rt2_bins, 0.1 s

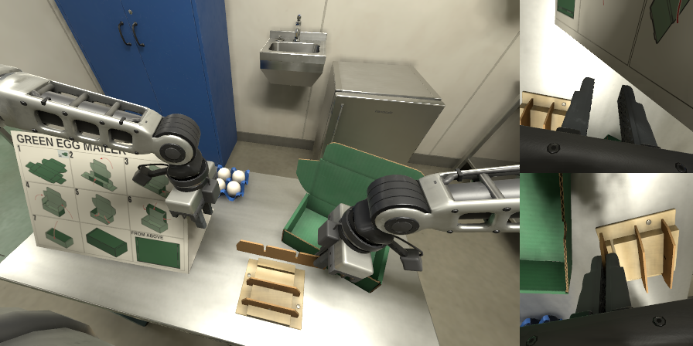R 319 -48 109, -1 26 -97, -100 -5 0, 2. L 336 212 132, 0 -1 -100, 100 6 0, 26. Base. Head 16 45. Camera 118 22 529, 68 19 -71, 27 -96 0

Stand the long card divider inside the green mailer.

0 135 117 130 128 128 120 245 124 119 126 128 128 128 195 128 128 128 128 128
